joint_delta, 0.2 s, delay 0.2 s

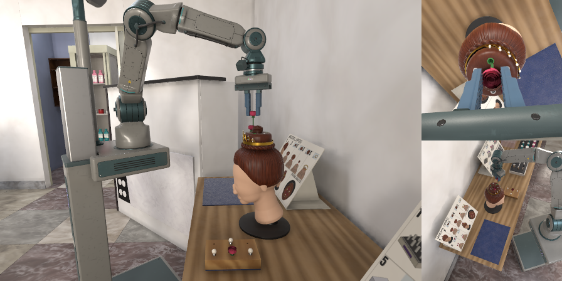R joints 103 39 65 91 143 -72 -58, 321 -460 1134, 1 -1 -100, -44 90 -2, 22. Torso joints 594. Camera -260 -1018 1183, 58 80 -18, 81 -59 -2

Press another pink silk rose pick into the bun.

R488505494500495509514478
